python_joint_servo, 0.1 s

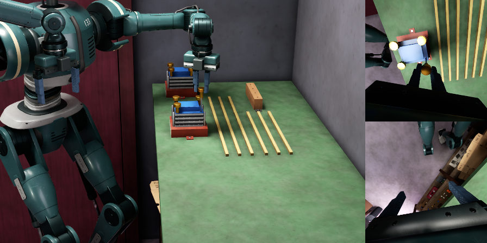R joints -19 134 42 134 -50 72 -119, 291 -198 1052, 0 0 -100, 0 100 0, 110. L joints 86 63 -78 112 -89 99 160, 418 288 965, 0 1 -100, 93 37 0, 23. Torso joints 360. Base. Camera 1562 -1133 1623, -60 70 -39, 76 65 0
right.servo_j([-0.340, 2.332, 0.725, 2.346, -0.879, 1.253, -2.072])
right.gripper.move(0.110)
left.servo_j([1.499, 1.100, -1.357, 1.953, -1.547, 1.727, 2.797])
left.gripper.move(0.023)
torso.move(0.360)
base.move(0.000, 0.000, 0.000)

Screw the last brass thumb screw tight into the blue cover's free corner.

left.servo_j([1.489, 1.101, -1.361, 1.956, -1.557, 1.717, 2.797])
left.gripper.move(0.011)
